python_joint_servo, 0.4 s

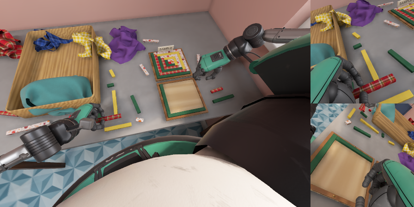R joints 66 105 -95 114 128 -47 -86, 290 -386 83, -1 0 -100, 37 93 -1, 9, tips 18 30 107, 18 65 108, 6 43 74, -10 40 66, -22 39 59. L joints 54 63 -94 134 16 -46 88, 318 56 58, -12 -36 -92, -97 25 2, 4, tips 18 -33 107, 18 -59 108, 6 -45 63, -10 -43 56, -22 -42 51. Torso joints 295. Base. Head -27 61. Camera 89 -30 548, 37 -23 -90, -46 -89 3
right.servo_j([1.160, 1.826, -1.654, 1.984, 2.226, -0.812, -1.499])
right.gripper.move(0.009)
right.move_thumb(0.018, 0.030, 0.107)
right.move_index(0.018, 0.065, 0.108)
right.move_middle(0.006, 0.043, 0.074)
right.move_ring(-0.010, 0.040, 0.066)
right.move_little(-0.022, 0.039, 0.059)
left.servo_j([0.947, 1.097, -1.633, 2.345, 0.283, -0.797, 1.529])
left.gripper.move(0.004)
left.move_thumb(0.018, -0.033, 0.107)
left.move_index(0.018, -0.059, 0.108)
left.move_middle(0.006, -0.045, 0.063)
left.move_ring(-0.010, -0.043, 0.056)
left.move_little(-0.022, -0.042, 0.051)
torso.move(0.295)
base.move(0.000, 0.000, 0.000)
head.move(-0.478, 1.058)

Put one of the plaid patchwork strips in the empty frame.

right.servo_j([1.160, 1.824, -1.656, 1.981, 2.228, -0.810, -1.502])
right.gripper.move(0.010)
right.move_index(0.017, 0.064, 0.108)
right.move_middle(0.006, 0.044, 0.075)
right.move_little(-0.022, 0.039, 0.060)
left.servo_j([0.881, 0.672, -1.636, 2.258, 0.161, -1.122, 1.655])
left.gripper.move(0.000)
left.move_thumb(0.018, -0.039, 0.103)
left.move_index(0.019, -0.052, 0.105)
left.move_middle(0.006, -0.044, 0.063)
left.move_little(-0.022, -0.041, 0.051)
torso.move(0.296)
